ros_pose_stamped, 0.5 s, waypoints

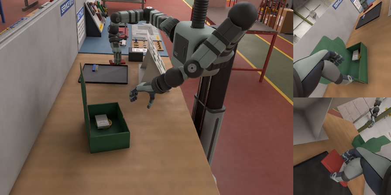R 350 -391 126, 2 2 -100, 2 100 2, 49, tips 13 7 105, 18 69 105, 3 69 105, -11 69 102. L 410 269 220, 12 -16 -98, -63 75 -20, 53, tips 12 -6 105, 17 -72 105, 3 -72 105, -10 -73 102. Base. Camera 714 1106 747, -31 -81 -49, -94 32 7
right_pose: {position: {x: 0.3503, y: -0.3907, z: 0.1264}, orientation: {x: 0.010, y: 1.000, z: 0.009, w: 0.008}}
right_gripper: {position: 0.0491}
right_thumb: {thumb_x: 0.0133, thumb_y: 0.0073, thumb_z: 0.1045}
right_index: {index_x: 0.0175, index_y: 0.0690, index_z: 0.1055}
right_middle: {middle_x: 0.0030, middle_y: 0.0690, middle_z: 0.1054}
right_ring: {ring_x: -0.0108, ring_y: 0.0688, ring_z: 0.1023}
left_pose: {position: {x: 0.4096, y: 0.2689, z: 0.2202}, orientation: {x: -0.340, y: 0.935, z: -0.097, w: 0.031}}
left_gripper: {position: 0.0529}
left_thumb: {thumb_x: 0.0121, thumb_y: -0.0064, thumb_z: 0.1046}
left_index: {index_x: 0.0175, index_y: -0.0720, index_z: 0.1054}
left_middle: {middle_x: 0.0035, middle_y: -0.0720, middle_z: 0.1049}
left_ring: {ring_x: -0.0104, ring_y: -0.0728, ring_z: 0.1022}
base: {forward: 0.0000, left: 0.0000, turn_left: 0.000}

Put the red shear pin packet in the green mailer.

right_pose: {position: {x: 0.3904, y: -0.2807, z: 0.1329}, orientation: {x: 0.006, y: 1.000, z: 0.006, w: 0.002}}
right_gripper: {position: 0.0343}
right_thumb: {thumb_x: 0.0123, thumb_y: 0.0283, thumb_z: 0.1015}
right_index: {index_x: 0.0174, index_y: 0.0571, index_z: 0.1044}
right_middle: {middle_x: 0.0032, middle_y: 0.0623, middle_z: 0.1044}
right_ring: {ring_x: -0.0106, ring_y: 0.0652, ring_z: 0.1021}
left_pose: {position: {x: 0.4105, y: 0.2695, z: 0.2197}, orientation: {x: -0.341, y: 0.935, z: -0.098, w: 0.030}}
left_gripper: {position: 0.0525}
left_thumb: {thumb_x: 0.0130, thumb_y: -0.0059, thumb_z: 0.1043}
left_index: {index_x: 0.0180, index_y: -0.0714, index_z: 0.1050}
left_middle: {middle_x: 0.0035, middle_y: -0.0722, middle_z: 0.1049}
left_ring: {ring_x: -0.0104, ring_y: -0.0729, ring_z: 0.1020}
base: {forward: 0.0000, left: 0.0001, turn_left: 0.000}
